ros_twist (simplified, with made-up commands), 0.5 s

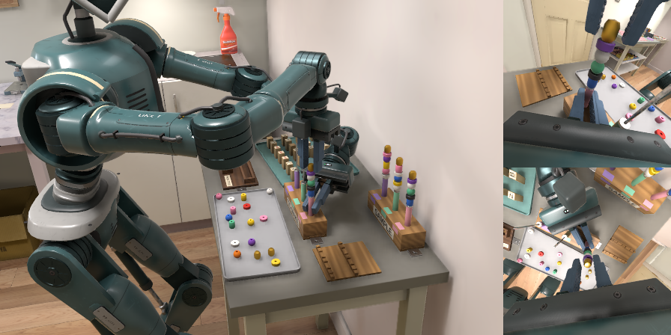R 484 -88 970, 0 0 -100, 80 -60 0, 23. L 485 -88 865, -44 -83 -34, -88 47 0, 11. Base. Camera 423 -1051 1478, -6 88 -47, 100 4 -6

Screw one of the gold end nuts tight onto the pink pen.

right_twist: {linear: {x: -0.001, y: 0.000, z: 0.000}, angular: {x: 0.00, y: 0.00, z: 0.01}}
right_gripper: {position: 0.007}
left_twist: {linear: {x: 0.000, y: 0.000, z: 0.000}, angular: {x: 0.00, y: 0.00, z: 0.00}}
left_gripper: {position: 0.000}
cmd_vel: {linear: {x: 0.000, y: 0.000}, angular: {z: 0.000}}
